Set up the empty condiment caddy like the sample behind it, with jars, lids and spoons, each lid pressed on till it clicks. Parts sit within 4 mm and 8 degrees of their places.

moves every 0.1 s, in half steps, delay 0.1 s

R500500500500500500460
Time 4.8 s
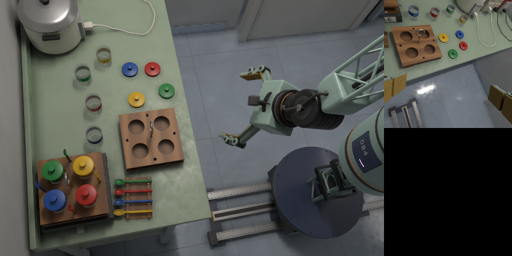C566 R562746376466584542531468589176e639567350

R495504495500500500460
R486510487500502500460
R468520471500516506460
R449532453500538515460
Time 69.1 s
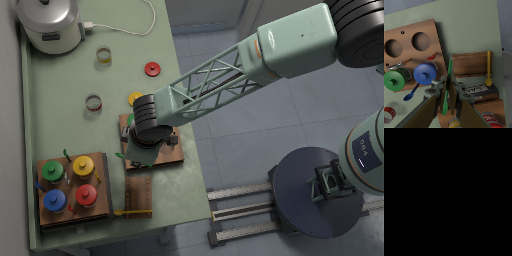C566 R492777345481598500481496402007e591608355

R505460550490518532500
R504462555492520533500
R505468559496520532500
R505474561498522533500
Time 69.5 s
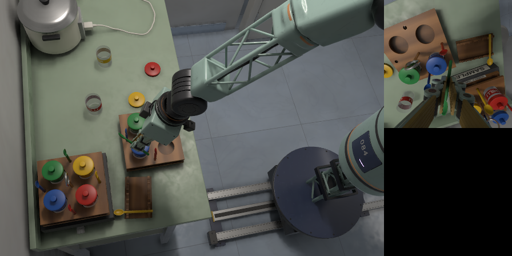C566 R493770354461592496471484406007e598599361

R503478561502522532500
R505486567506520531500
R504492571509520529500
R505496567513520528500
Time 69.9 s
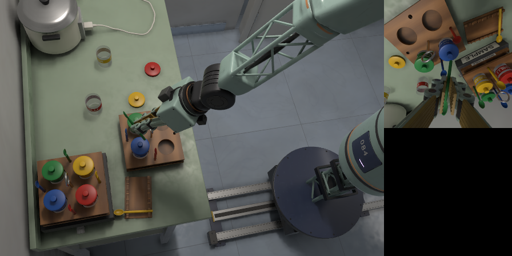C566 R494765367441580504462476410007e602594365

R506502564517522527500
R508512564521522526500
R511526557523520525500
R513538550527518524500
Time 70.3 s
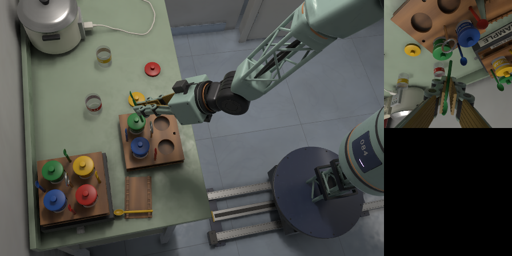C566 R495765381428567519455476414007e599598365

R516550537530518521500
R519560524534516518500
R519564510536512518500
R518564499536510518500
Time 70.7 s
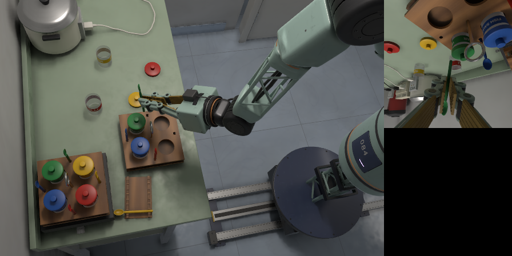C566 R498773390422551538449485415007e586614360

R515562494533508516500
R513560493529508515500
R509548494520506511500
R502534493
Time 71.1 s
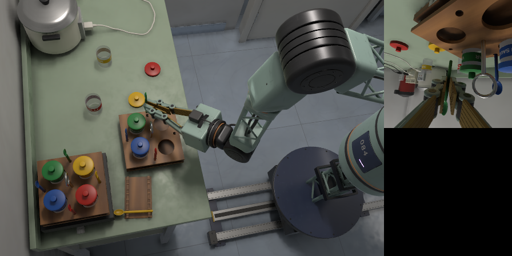C566 R502786391420531551446498416007e570644347

R501520496504502501500
hold
hold
hold
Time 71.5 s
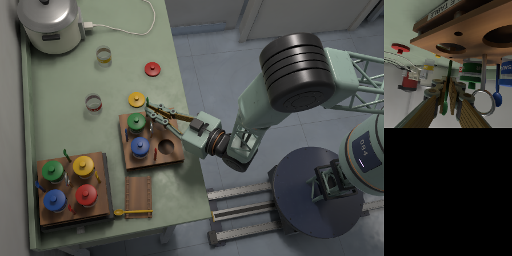C566 R503790390420528553445500417007e569647345

hold
R499502498
R500506500499500498500
R500510500
R500510500
